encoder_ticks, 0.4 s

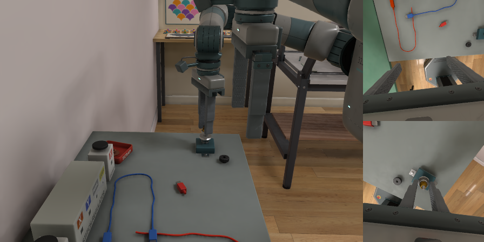R joints 104 32 -100 115 -80 83 -117, 528 -112 74, 0 0 -100, 31 -95 0, 33. L joints 118 46 -89 113 -63 101 -109, 495 223 253, 0 0 -100, 0 -100 0, 128. Torso joints 565. Camera 631 774 483, -3 -91 -40, -100 3 1
3233,2411,916,3352,1138,2995,719,33,3391,2566,1040,3337,1329,3201,806,128,565

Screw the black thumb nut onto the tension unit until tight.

3237,2411,918,3351,1143,2999,717,32,3391,2566,1041,3338,1329,3201,806,128,565
